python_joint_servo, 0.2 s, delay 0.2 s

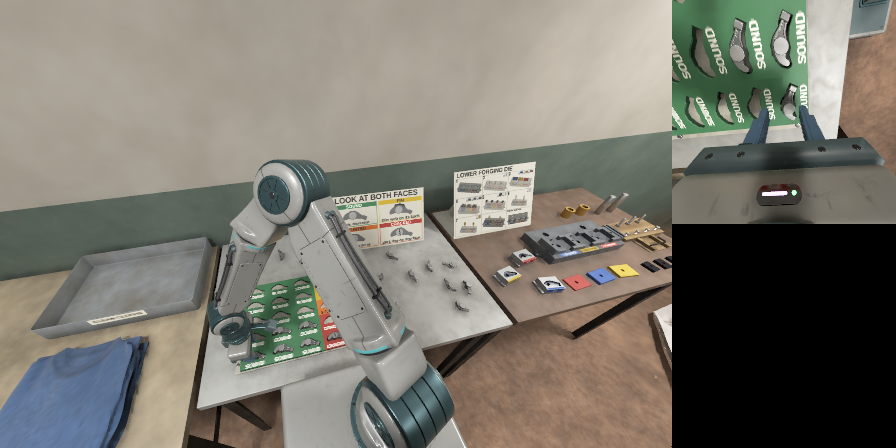R joints -21 45 37 126 -61 30 19, 309 313 51, 1 0 -100, -100 5 -1, 42. Torso joints 571. Base. Camera 4 130 788, 71 -18 -68, -24 -97 0
arm.servo_j([-0.358, 0.781, 0.644, 2.196, -1.071, 0.516, 0.333])
arm.gripper.move(0.042)
torso.move(0.571)
base.move(0.000, 0.000, 0.000)

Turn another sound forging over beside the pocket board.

arm.servo_j([-0.285, 0.717, 0.598, 2.137, -0.977, 0.533, 0.418])
